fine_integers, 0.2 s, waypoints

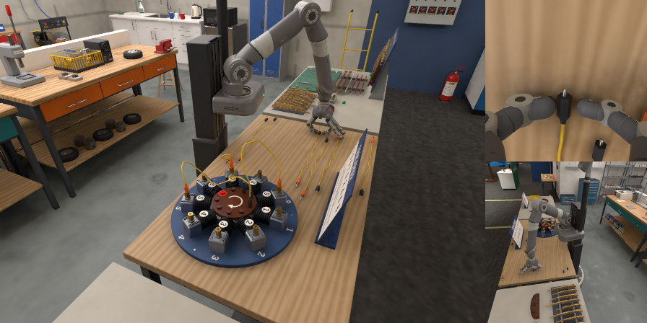R 480 258 844, 3 -1 -100, 99 -14 3, 24, tips 0 -25 158, 30 125 157, 0 22 160, -30 123 159. Base. Camera 435 -1296 1644, -22 80 -56, 97 26 0
48037,25778,84439,23519,20422,314,2363,0,-2461,15767,3034,12475,15699,0,2232,15968,-3034,12297,15857,0,0,0

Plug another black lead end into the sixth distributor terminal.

48010,25759,84422,23531,20437,297,1477,0,-1954,15767,3034,12475,15715,0,1832,15968,-3034,12480,15673,0,0,0
